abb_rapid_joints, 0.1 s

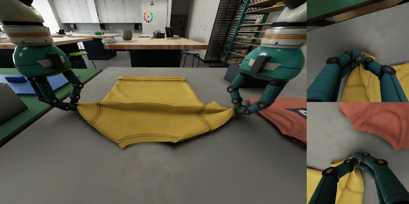R joints 90 75 -85 120 84 -71 -139, 410 -238 27, 0 0 -100, -90 -43 1, 0, tips 0 -6 144, 12 -1 146, -12 4 146. L joints 93 74 -88 118 -95 70 47, 423 232 29, 0 0 -100, 95 -32 0, 0, tips 0 9 144, 12 -1 145, -12 -3 147. Torso joints 442. Base. Head 0 35. Camera 193 0 198, 82 0 -57, 0 -100 0
T_ROB_R: MoveAbsJ [90.0,75.0,-85.4,120.3,83.8,-71.3,-139.0], vmax, fine, tool0;
T_ROB_R: g_MoveTo 0.0;
T_ROB_R: Set_thumb [0.0,-5.7,143.7];
T_ROB_R: Set_index [11.5,-0.9,145.6];
T_ROB_R: Set_middle [-11.5,3.8,146.4];
T_ROB_L: MoveAbsJ [92.7,73.6,-87.6,117.9,-94.7,70.1,47.0], vmax, fine, tool0;
T_ROB_L: g_MoveTo 0.0;
T_ROB_L: Set_thumb [0.0,9.2,143.8];
T_ROB_L: Set_index [11.5,-0.9,145.2];
T_ROB_L: Set_middle [-11.5,-3.0,146.6];
Set_torso [442.0];
Set_base [0.0,0.0,0.0];
Set_head [0.0,35.0];

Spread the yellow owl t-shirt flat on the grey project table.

T_ROB_R: MoveAbsJ [90.5,75.1,-86.9,120.8,83.4,-70.3,-138.6], vmax, fine, tool0;
T_ROB_R: Set_thumb [0.0,13.3,132.2];
T_ROB_R: Set_index [11.5,-14.4,136.6];
T_ROB_R: Set_middle [-11.5,-12.6,136.4];
T_ROB_L: MoveAbsJ [92.0,73.7,-88.0,118.4,-95.6,69.6,47.5], vmax, fine, tool0;
T_ROB_L: Set_thumb [0.0,-10.8,132.3];
T_ROB_L: Set_index [11.5,11.6,137.2];
T_ROB_L: Set_middle [-11.5,13.5,136.6];
Set_base [0.0,-0.1,0.0];
